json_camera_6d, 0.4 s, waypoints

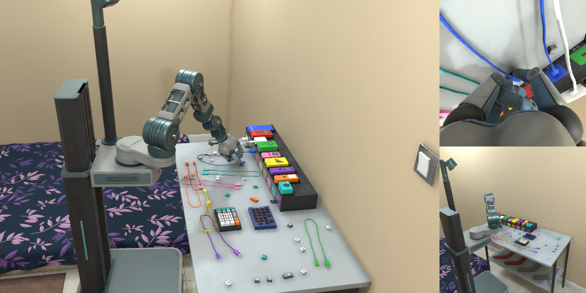R 95 74 2227, 50 70 51, 83 -55 -7, 0, tips 0 21 128, 13 0 160, 0 -19 96, -13 0 160. Base. Camera 1115, 2 -89 -46
{"arm": {"position": [0.095, 0.074, 2.227], "rotation": [-0.226, -0.458, 0.860, 0.834, -0.546, -0.072], "gripper": 0.000, "thumb": [0.000, 0.021, 0.128], "index": [0.013, 0.000, 0.160], "middle": [0.000, -0.019, 0.096], "ring": [-0.013, 0.000, 0.160]}, "base": [0.000, 0.000, 0.000]}

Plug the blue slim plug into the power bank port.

{"arm": {"position": [0.080, 0.040, 2.209], "rotation": [-0.209, -0.460, 0.863, 0.838, -0.539, -0.084], "gripper": 0.000, "thumb": [0.000, 0.027, 0.122], "index": [-0.004, 0.000, 0.150], "middle": [0.000, -0.023, 0.098], "ring": [0.004, 0.000, 0.151]}, "base": [0.000, 0.000, 0.000]}
